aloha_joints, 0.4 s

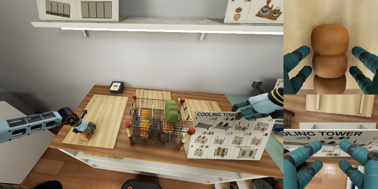R joints 126 92 -112 116 -90 90 -71, 424 -410 1163, 24 2 -97, 9 -100 0, 26, tips 18 -21 131, 19 21 131, -19 21 131, -19 -22 131. L joints 88 84 -123 109 -108 50 -59, 390 406 896, 14 -1 -99, -1 -100 0, 64, tips 18 40 131, 19 -40 131, -19 -40 131, -19 40 131. Torso joints 814. Base. Head 6 44. Camera 134 9 1518, 72 8 -69, 10 -99 0
[1.529, 1.459, -2.140, 1.896, -1.879, 0.872, -1.027, 0.57, 0.018, 0.040, 0.131, 0.019, -0.040, 0.131, -0.019, -0.040, 0.131, -0.019, 0.040, 0.131, 2.205, 1.612, -1.951, 2.024, -1.564, 1.576, -1.246, 0.23, 0.018, -0.021, 0.131, 0.019, 0.021, 0.131, -0.019, 0.021, 0.131, -0.019, -0.022, 0.131, 0.814, 0.000, 0.000, 0.000, 0.105, 0.766]

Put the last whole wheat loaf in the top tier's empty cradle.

[1.519, 1.449, -2.145, 1.887, -1.884, 0.857, -1.022, 0.57, 0.018, 0.040, 0.131, 0.019, -0.041, 0.131, -0.019, -0.040, 0.131, -0.019, 0.041, 0.131, 2.205, 1.612, -1.951, 2.024, -1.564, 1.576, -1.246, 0.23, 0.018, -0.021, 0.131, 0.019, 0.021, 0.131, -0.019, 0.021, 0.131, -0.019, -0.022, 0.131, 0.814, 0.000, 0.000, 0.000, 0.104, 0.766]
